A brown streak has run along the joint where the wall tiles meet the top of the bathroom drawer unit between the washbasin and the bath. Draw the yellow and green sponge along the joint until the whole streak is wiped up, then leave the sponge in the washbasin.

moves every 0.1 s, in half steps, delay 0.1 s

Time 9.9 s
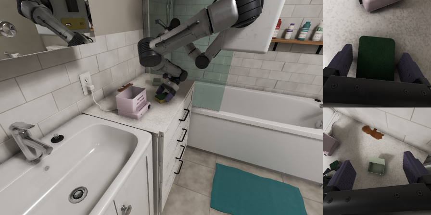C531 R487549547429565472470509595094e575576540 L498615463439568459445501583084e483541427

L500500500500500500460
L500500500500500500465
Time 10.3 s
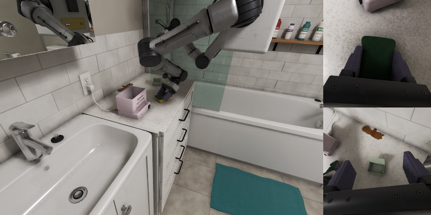C531 R487549547429565472470509595094e575576540 L498615463439568459445501583050e483541427

hold
hold
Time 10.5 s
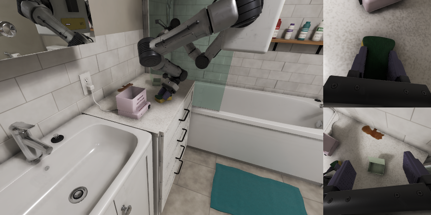C531 R487549547429565472470509595094e575576540 L498614463439568459445501583039e483540427

hold
L500502500502502499496
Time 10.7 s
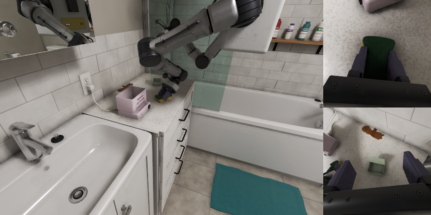C531 R487550547429565472470509595094e575576540 L498614463439568459445501583039e483540427

hold
L502502499500500500500
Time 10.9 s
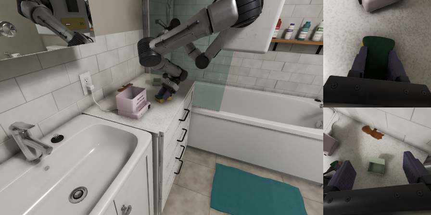C531 R487550547429565472470509595094e575576540 L498614463439568460445500584039e483540427

hold
hold
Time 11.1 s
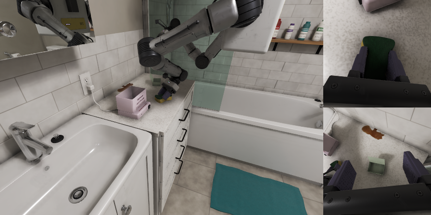C531 R487550547429565472470509595094e575576540 L498614463439568460445500584038e483540427

hold
hold
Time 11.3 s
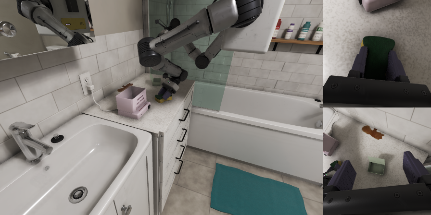C531 R487549547429565472470509595094e575576540 L498614463439568460445500584038e483540427

L498486501
L495468505500502500500
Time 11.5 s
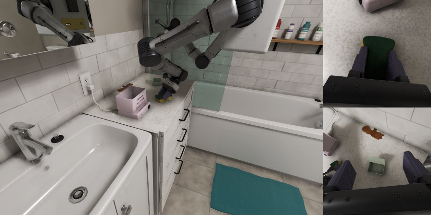C531 R487549547429565472470509595094e575576540 L498614463439568460445500584038e483540427

L479456520500510500500
L458452538500518500500
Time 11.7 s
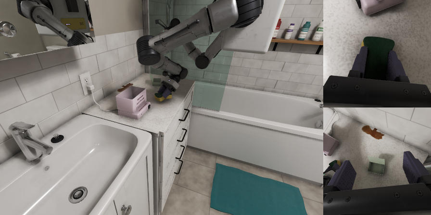C531 R487550547429565472470509595094e575576540 L497610464438568461447500585038e482539427

L440464553500526500500
L429478567502532499500e488448524
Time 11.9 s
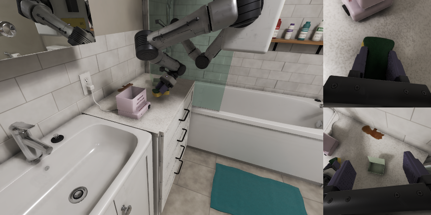C531 R487549547429565472470509595094e575576540 L492605469435568466453500589038e480534428

L426486572501534498500
L424488572499536498500
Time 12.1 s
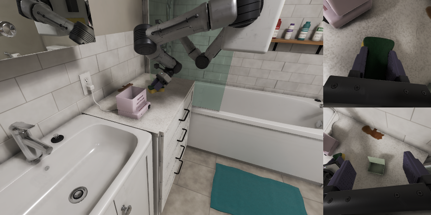C531 R487549547429565472471509595094e575576540 L484603477432568475465500594038e479528430

L424490572500536500500
L425490574502536499500
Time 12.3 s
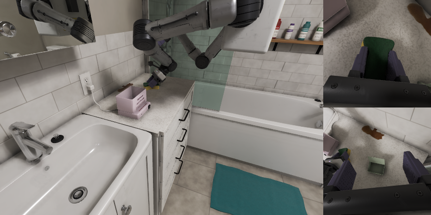C531 R487549547429565472471509595094e575576540 L476602484429569483478501598038e478524432

L427490574501536498500
L428492571501536498500e501476518
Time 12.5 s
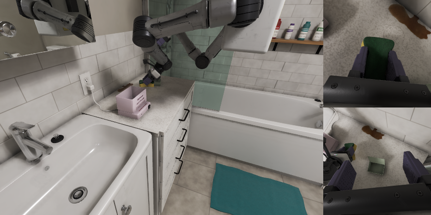C531 R487549547429565472471509595094e575576540 L467601493428569493491500600038e478521434

L431492574502536499500
L436494577502536499500
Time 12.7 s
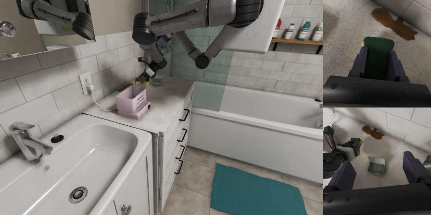C531 R487549547429565472471509595094e575576540 L460600501428569503504500600038e478518436

L444498577499534498500e509516512
L452500577499534498500e513524517
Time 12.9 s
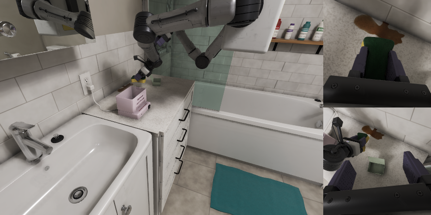C531 R487550547429565472471509595094e575576540 L453599509429570512517500598038e479517438

L466506575502532499500
L481508569502530499500
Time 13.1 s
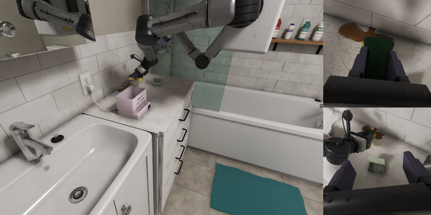C531 R487550547429565472471509595094e575576540 L448600517432570520529501596038e480520440

L496512553499522498500
L504512536499514498500
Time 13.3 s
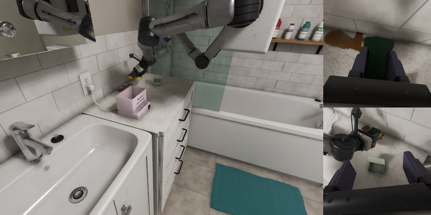C531 R487549547429565472471509595094e575576540 L446600525434570528539500592038e483521444

L505508519502508499500
hold
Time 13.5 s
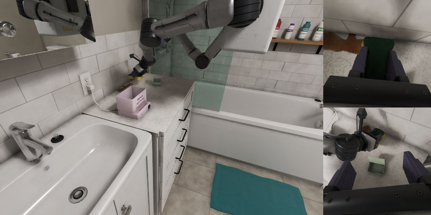C531 R487549547429565472471509595094e575576540 L447602528436571530543500590037e484523447

hold
hold
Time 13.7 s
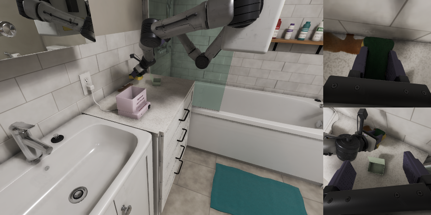C531 R487549547429565472470509595094e575576540 L447602528436570531544500590037e485523447

hold
L490516503
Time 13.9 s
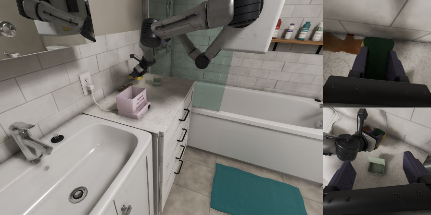C531 R487549547429565472470509595094e575576540 L447602528436570531544500590037e485523447

L479532508501500502500
L473546509501500504500
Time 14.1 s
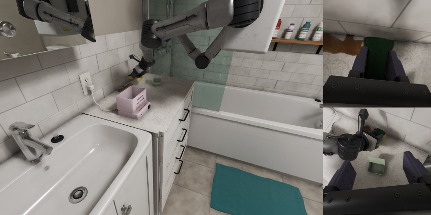C531 R487549547429565472470509595094e575576540 L445604529436570531543500590037e485524447

L470550512501500504500
L475546509501498504500e546558525
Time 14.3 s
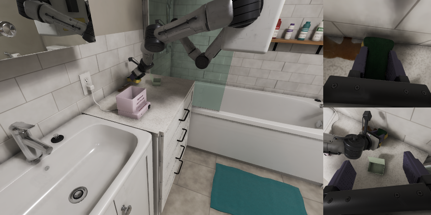C531 R487550547429565472471509595094e575576540 L442609530435569531544500590037e489529450

L482534503503498505500e537548515
L483522484501498504500
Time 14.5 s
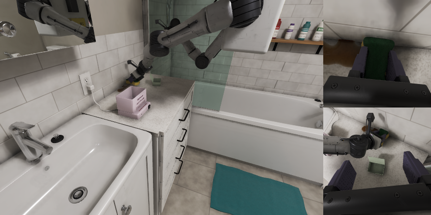C531 R487550547429565472471509595094e575576540 L440614531434568531543500590038e494535453

L480512464500496500500
L476508449499494498500
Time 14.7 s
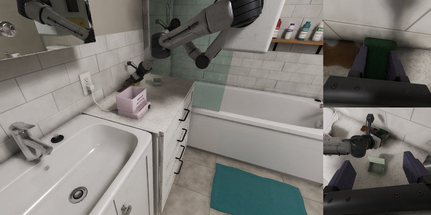C531 R487549547429565472471508595094e575576540 L439615530433567532543499590038e495538453

L471508439498492499500
L471508439
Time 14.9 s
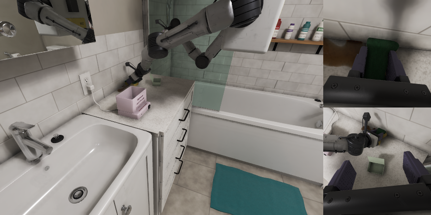C531 R487549547429565472471509595094e575576540 L437615525433568531541499591038e492537449

L474506443496494501500
L474506441
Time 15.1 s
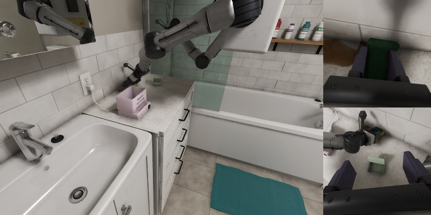C531 R487549547429565472470508595094e575576540 L434615520433568530540498592038e489536444

L474506441
L474506441
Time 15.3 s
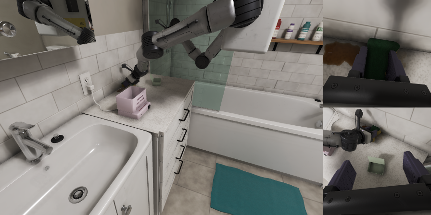C531 R487549547429565472470509595094e575576540 L432615515433568529539499592038e486535440

L474506441
L474506441e480490464
